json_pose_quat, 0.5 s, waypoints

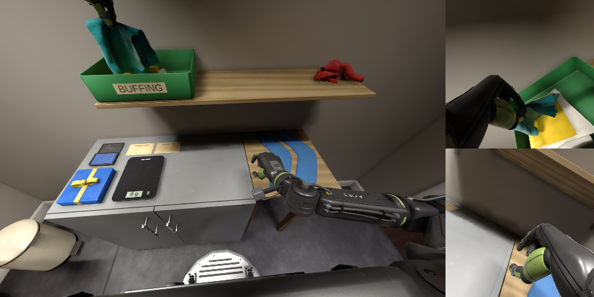R 416 -152 911, 45 22 -86, 89 0 47, 17, tips 15 24 124, 15 69 125, 6 43 74, -10 40 66, -21 39 60. L 613 237 1316, 12 0 -99, -99 -2 -12, 0, tips 15 -40 122, 17 -55 123, 7 -45 63, -10 -43 56, -22 -42 51. Base. Camera 101 -7 1380, 67 -5 -74, -8 -100 0
{"right": {"position": [0.416, -0.152, 0.911], "rotation": [0.091, 0.662, 0.702, 0.246], "gripper": 0.017, "thumb": [0.015, 0.024, 0.124], "index": [0.015, 0.069, 0.125], "middle": [0.006, 0.043, 0.074], "ring": [-0.010, 0.040, 0.066], "little": [-0.021, 0.039, 0.060]}, "left": {"position": [0.613, 0.237, 1.316], "rotation": [0.043, -0.712, 0.700, -0.041], "gripper": 0.000, "thumb": [0.015, -0.040, 0.122], "index": [0.017, -0.055, 0.123], "middle": [0.007, -0.045, 0.063], "ring": [-0.010, -0.043, 0.056], "little": [-0.022, -0.042, 0.051]}, "base": [0.000, 0.000, 0.000]}

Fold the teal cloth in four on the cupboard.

{"right": {"position": [0.416, -0.152, 0.910]}, "left": {"position": [0.568, 0.236, 1.344], "rotation": [0.065, -0.710, 0.698, -0.067], "thumb": [0.016, -0.045, 0.121], "index": [0.017, -0.051, 0.122], "ring": [-0.011, -0.043, 0.056], "little": [-0.022, -0.041, 0.052]}}
